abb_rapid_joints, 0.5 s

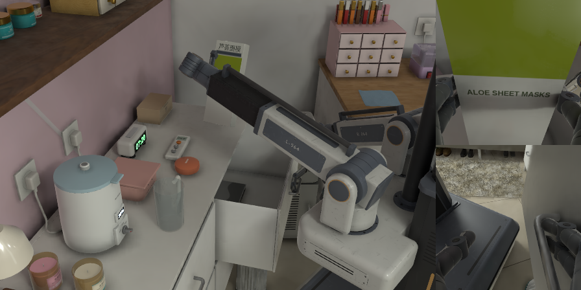R joints 15 62 2 42 -103 -53, 323 -78 152, -35 78 -52, 88 47 10, 80, tips 0 -49 146, 12 48 147, -12 47 147. L joints 0 103 175 54 -87 21, 676 -23 477, 18 -81 -56, -97 -25 5, 102, tips 0 61 146, 12 -59 147, -12 -59 147. Torso joints 396. Camera -381 1148 1182, 58 -63 -52, -73 -68 1
T_ROB_R: MoveAbsJ [15.3,61.5,1.7,42.4,-103.1,-52.9], vmax, fine, tool0;
T_ROB_R: g_MoveTo 79.6;
T_ROB_R: Set_thumb [0.0,-49.2,145.7];
T_ROB_R: Set_index [11.5,47.5,146.6];
T_ROB_R: Set_middle [-11.5,47.4,146.7];
T_ROB_L: MoveAbsJ [0.4,102.9,175.3,54.3,-87.3,21.1], vmax, fine, tool0;
T_ROB_L: g_MoveTo 102.4;
T_ROB_L: Set_thumb [0.0,60.7,146.3];
T_ROB_L: Set_index [11.5,-58.8,146.9];
T_ROB_L: Set_middle [-11.5,-58.8,146.9];
Set_torso [396.0];

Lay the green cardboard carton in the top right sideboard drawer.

T_ROB_R: MoveAbsJ [15.3,61.5,2.5,42.3,-103.2,-52.9], vmax, fine, tool0;
T_ROB_R: g_MoveTo 78.3;
T_ROB_R: Set_thumb [0.0,-49.3,145.9];
T_ROB_R: Set_index [11.5,39.6,146.6];
T_ROB_R: Set_middle [-11.5,53.4,145.6];
T_ROB_L: MoveAbsJ [-4.7,109.5,136.9,32.5,-96.5,32.2], vmax, fine, tool0;
T_ROB_L: g_MoveTo 87.8;
T_ROB_L: Set_thumb [0.0,32.7,147.0];
T_ROB_L: Set_index [11.5,-34.9,147.1];
T_ROB_L: Set_middle [-11.5,-34.9,147.3];
